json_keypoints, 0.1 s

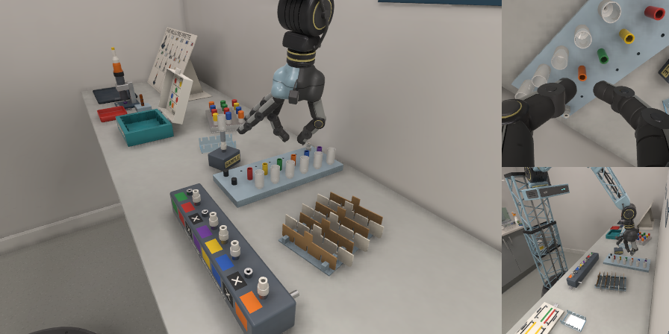R 803 8 117, 3 11 -99, -74 67 6, 18, tips 0 -22 176, 30 123 158, 0 19 178, -30 124 157. Base. Camera 405 -584 434, 37 78 -50, 90 -44 -2
{"arm": {"points": [799.7, -5.7, 235.7, 817.1, -5.0, 115.4, 788.8, 20.6, 117.6], "thumb": [0.0, -22.2, 175.9], "index": [30.3, 123.4, 158.3], "middle": [0.0, 19.3, 177.9], "ring": [-30.3, 124.4, 157.1]}, "base": [0.0, 0.0, 0.000]}

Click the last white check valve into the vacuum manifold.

{"arm": {"points": [843.4, 20.0, 230.4, 862.8, 21.5, 110.4, 834.0, 47.4, 112.3], "thumb": [0.0, -21.6, 175.8], "index": [30.3, 124.8, 157.3], "middle": [0.0, 19.7, 178.0], "ring": [-30.3, 124.6, 157.6]}, "base": [0.1, 0.0, 0.000]}
